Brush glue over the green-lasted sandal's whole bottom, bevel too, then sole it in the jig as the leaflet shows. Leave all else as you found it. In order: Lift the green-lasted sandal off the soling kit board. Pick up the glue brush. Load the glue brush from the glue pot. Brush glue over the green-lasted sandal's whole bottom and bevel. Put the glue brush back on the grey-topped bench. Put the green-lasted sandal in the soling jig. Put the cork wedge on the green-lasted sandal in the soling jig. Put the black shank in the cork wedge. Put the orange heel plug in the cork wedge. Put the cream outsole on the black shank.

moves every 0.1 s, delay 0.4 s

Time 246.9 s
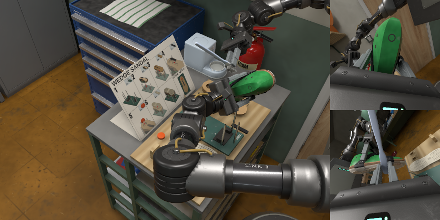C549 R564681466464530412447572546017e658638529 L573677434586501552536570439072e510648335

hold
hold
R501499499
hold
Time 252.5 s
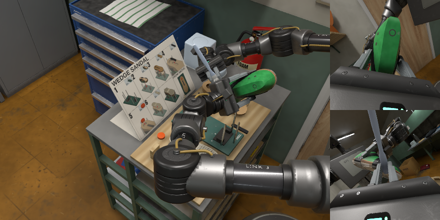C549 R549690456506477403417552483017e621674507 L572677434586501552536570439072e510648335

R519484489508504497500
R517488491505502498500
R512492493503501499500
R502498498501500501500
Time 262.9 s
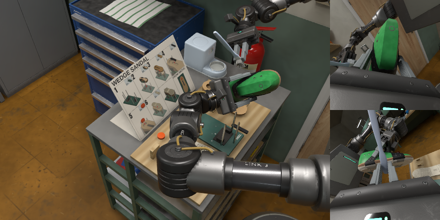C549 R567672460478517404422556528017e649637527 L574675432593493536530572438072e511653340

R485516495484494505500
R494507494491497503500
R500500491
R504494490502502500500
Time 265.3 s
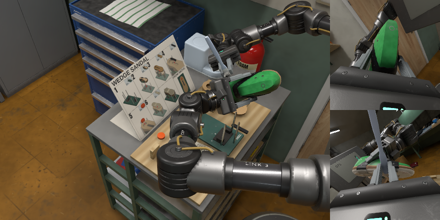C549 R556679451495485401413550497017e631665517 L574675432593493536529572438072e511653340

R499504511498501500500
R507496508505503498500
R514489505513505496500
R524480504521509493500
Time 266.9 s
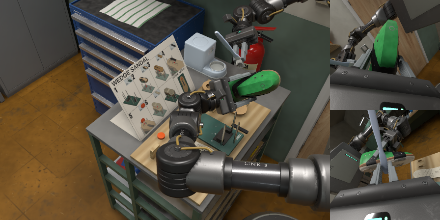C549 R567672459482516403420554524017e648634526 L573675432593493535529572438072e511653341

hold
hold
hold
hold
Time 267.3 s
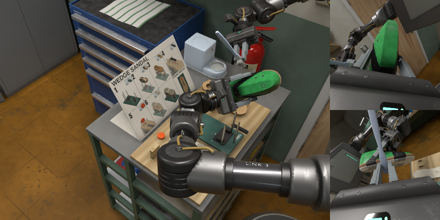C549 R567672459481516403420554524017e648634526 L574675432593493535529573438072e511653341

R491505496497497501500
R481512493492494503500
R472518490484488505500
R468520490479485507500
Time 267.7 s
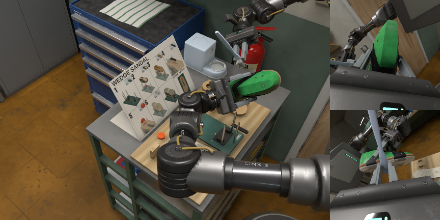C549 R567672459482516403420554524017e648634526 L574675432593493535529573438072e511653341

R473520492480486507500
R482515494484490506500
R493507493491495504500
R500501492
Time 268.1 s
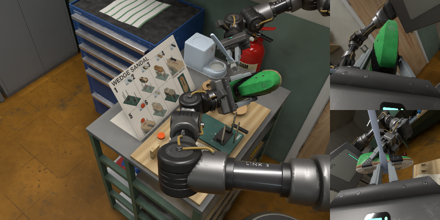C549 R558677456494500400415552505017e631656519 L574675432593493535529573438072e511653341

R504496492501501500500
R505495492503501499500
R507492494504503498500
R509491495505504498500
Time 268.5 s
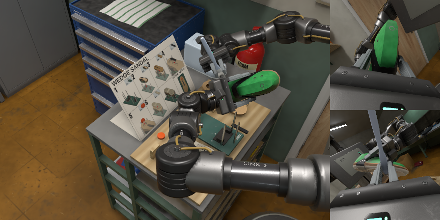C549 R551682454507481402412545485017e622672509 L573675432593493535529573438072e511653341

R510492495505503499500
R508494496504501500500
R502498498501499500500
R495502499497498501500
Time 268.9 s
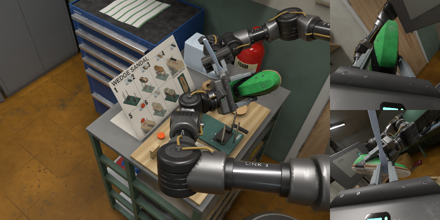C549 R554680451503486401413547490017e626665514 L574675432593493536529572437072e511653340

R490506500494496503500
R488508500493494504500
R489508500494495503500
R492506499495497502500
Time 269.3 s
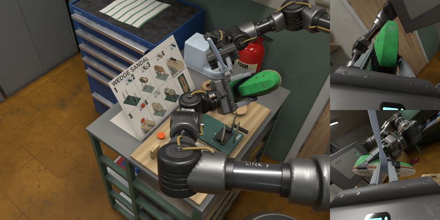C549 R556678450502490401413548493017e627661516 L574675432593493536529572438072e511653340

R499500498499499501500
R505496498502501500500
R510492497504503498500
R512491497505505497500
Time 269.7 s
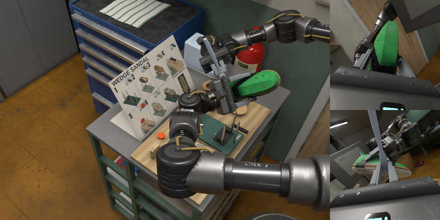C549 R551681451510481402411543483017e620673507 L573675432593493536530572437072e511653340

R511492497506504498500
R508495498505502499500
R501499499501500500500
R495503500497498501500
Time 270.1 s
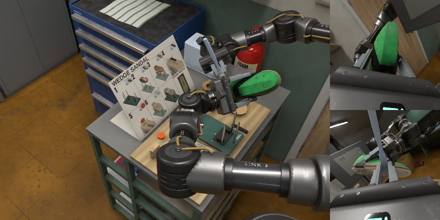C549 R553679450507484402412545486017e624666512 L574675432593493536529572437072e511653340

R491506500495496502500
R489508501494494503500
R490508501494495503500
R493505500495497502500
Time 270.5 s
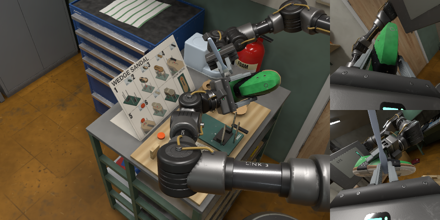C549 R556678450504489401412546491017e626662515 L574675432593493536529572438071e511653341

R498501498499500500500
R505496498503502499500
R510493498505504499500
R512491498506505498500
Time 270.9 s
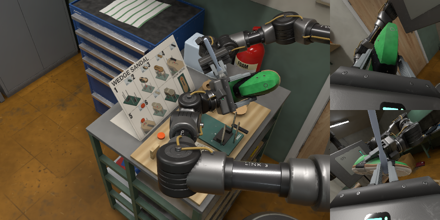C549 R551681450512480403411542480017e618673506 L573675432593493536530572438071e511653340

R511492498506504498500
R508494498504502499500
R502499499501500500500
R495503501497499501500
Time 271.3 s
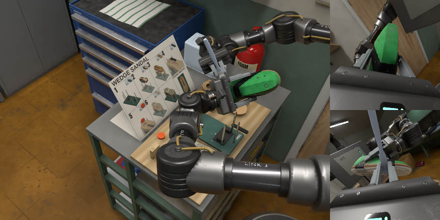C549 R553680450509484402411543485017e623667512 L574675432593493535529573438071e511653341

R490506501495496502500 L500499500
R489508502494494502500
R490508504494496502500
R492507506494498501500
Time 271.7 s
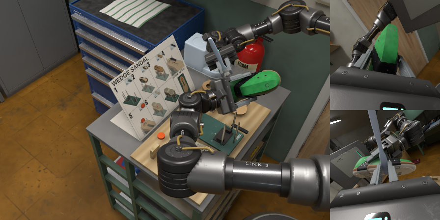C549 R555678449506488401411545489017e624664513 L574675432593493536529573438071e511653341

R496505508495500500500
R500503510498501499500
R507496508506504498500
R514489506514507496500
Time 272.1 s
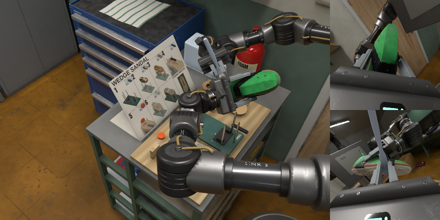C549 R551681451512480403411541480017e618674505 L574675432593493535529573438071e511653341

R524481506520512494500
R532478508523516493500e554410545
R534480510520516494500e557422533
R530485509515511496500e545446518
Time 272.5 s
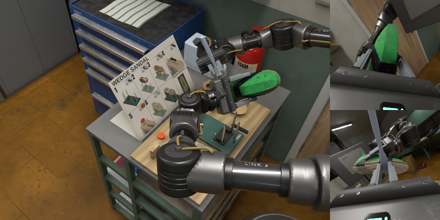C549 R551681454508483402411544485017e623668511 L574675432593493535529573438071e511653341

R517490506508505498500e525470507
R505496503
hold
R499501500500500500500
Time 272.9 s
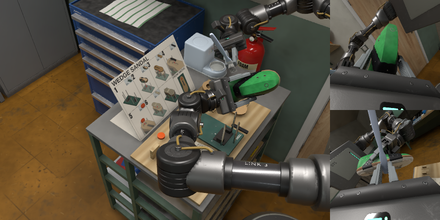C549 R564673458487511401416551517017e643638525 L574675432593493535529573438071e511653341

hold
R503499499
hold
hold
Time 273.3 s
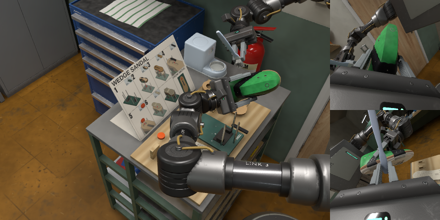C549 R566672459485516402417552521017e646635526 L573675432593493535529573438071e512653341

hold
hold
hold
R502506503502504496500
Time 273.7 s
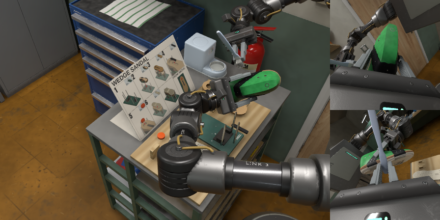C549 R566671459485516402417551521017e646635526 L574675432593493535529573438071e512653341

R504515506505508492500 L500498499
R506525511509512488500 L499498498501499499500
R509533515512515485500 L499498498
R512538518513517482500e523495504 L499499498501499499500
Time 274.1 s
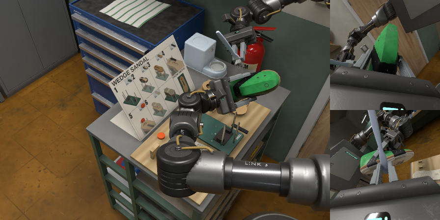C549 R566672459484516403417552522017e646634526 L574675432593493535529573438071e512653341

R514539519513517482500e523500504 L499499498
R517541522513517482500e523503504 L496498496501499498500
R519541523514517481500e521502504 L494497495502498496500
R522542524514517481500 L491498492503497495500
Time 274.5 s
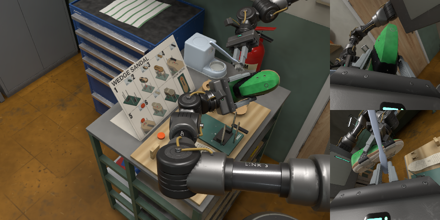C549 R568681464473530408431561540017e652631527 L573675431593492536530573438071e511653340

R524541525513517482500e516504502 L489496490504496495500
R527542526513517482500e516506503 L487496489503496495500
R530542528513517482500e513507502 L488496490503496494500
R533541529512516483500e512509501 L488497491503496494500
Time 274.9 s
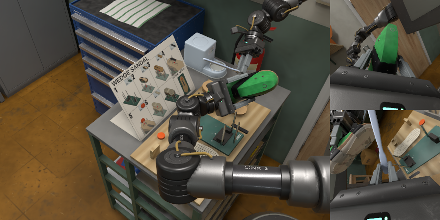C549 R576701474462558428467565569017e663632529 L571675430592488538535573441071e511657336

R534540529511515484500 L488496491504496494500
R535538528511514485500 L488497490504496494500
R536537529511513486500e510513501 L487496489504496494500
R538536528510512486500 L488496489503496495500
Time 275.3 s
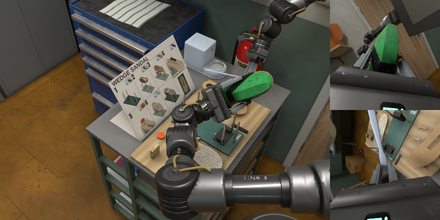C549 R588719486465579450502554584017e669636530 L566673425588479543544572446071e512662328

R539536528509513487500 L489496491503496495500
R539536529509513487500e509515499 L491497493503497495500
R538535529509512487500e507517499 L493498494502497496500
R538534528509512487500e501514499 L496498497
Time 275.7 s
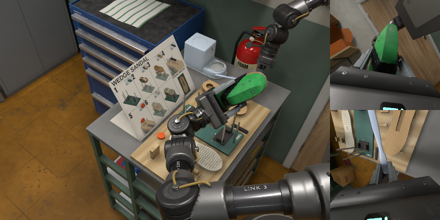C549 R603736498475592469530537588017e674641530 L560672421583469547553571453071e513667322

R535531526509511488500
R530527522508509490500e499515499
R524524517506507492500e500515499
R516524510504505495500
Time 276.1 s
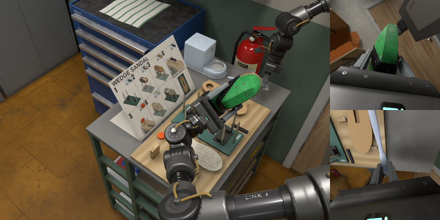C549 R619751511489598485551518584017e676647530 L556672418578463550559568457071e515670318

R509525506503503497500 L501498499501500500500
R504523502
R501519501
R501515500
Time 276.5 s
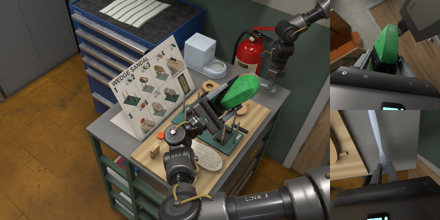C549 R631762520502600496563502578017e675653529 L556672418578463550559568457071e514671318

R500510500
R500505500499500499500
hold
hold
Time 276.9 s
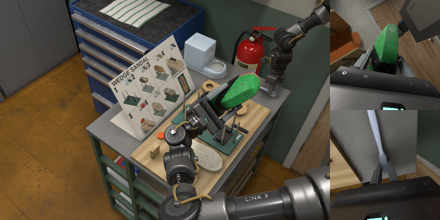C549 R633772521503600498564500577017e673658528 L556671418578463550559569458071e515671318

hold
hold
hold
hold
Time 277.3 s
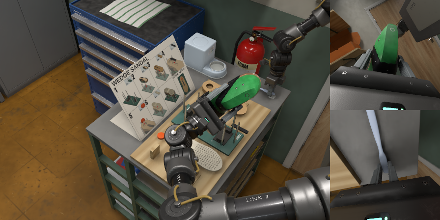C549 R633773521503600498564500577017e672658528 L556671418579463550559569458071e515671318

hold
L500499502
L499500503
hold
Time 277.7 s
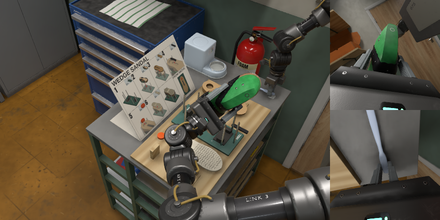C549 R633773521503600498564500577017e672658528 L556671418579463550559569458071e515671318

hold
hold
R500504500499500500529
hold
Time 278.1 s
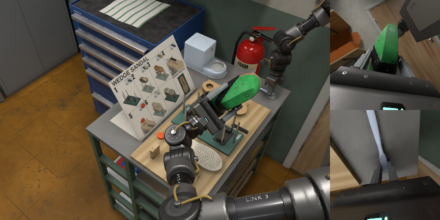C549 R633773521503600498564500577017e672658528 L556672418579463550559569458071e515671318

hold
hold
R500501500
R501499499
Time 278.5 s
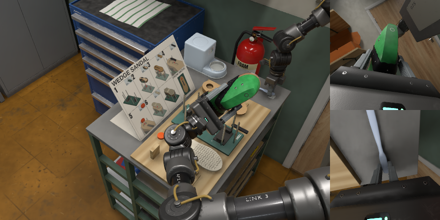C549 R633773521503600497564500577017e672658528 L556672418579463550559569458071e515671318

R501494499
R500485499
R499477499
R497471497498500500500
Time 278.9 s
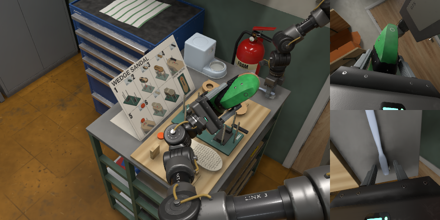C549 R632774521503600497564500577046e672659528 L556672419578463550559568458071e515671318

R493469492495501500540
R487471485492501501540
R479473477487502501540
R471471469482502502540e487489501
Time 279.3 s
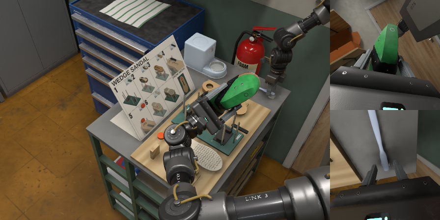C549 R632768521503600497564500577046e674656529 L556672418578463550559569458071e515671318

R465469464479503502530
R463468462478503502500
R464468462478503502500
R464466462477503502500
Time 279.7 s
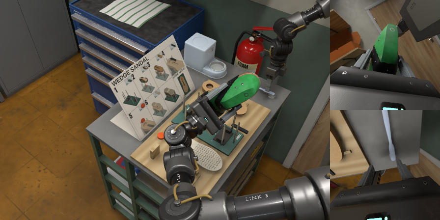C549 R625754513501598482566513574077e673649530 L556672418579463550559569458071e515671318

R465466462477503502500
R465466462477503503500
R466465462477503503500
R466464462477503503500e484507499
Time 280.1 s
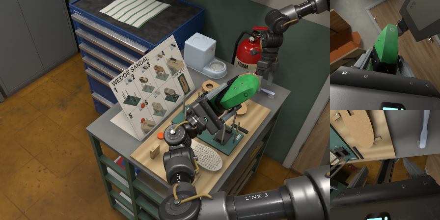C549 R610741497497588452568537563100e665648529 L556672418578463550559569458071e515671319

R466464462476503503500
R466464463476503503500
R466463463475504503500
R467464463475504503500
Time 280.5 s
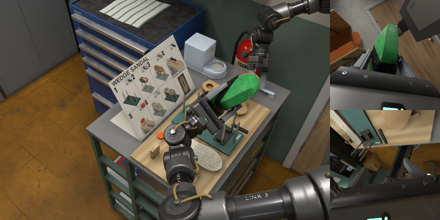C549 R595726481492567427569557545100e659650528 L556672419579463550559569458071e515671319

R468463464475504503500
R468463464475504503500
R468463464475504503500
R468463464475504503500
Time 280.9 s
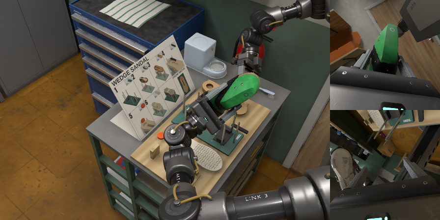C549 R581711465486538408568571519100e653659526 L556672418579463550559569458071e515671318

R471465468476504503500
R475469473479504502500
R481477479484503502500
R488485486489502501500
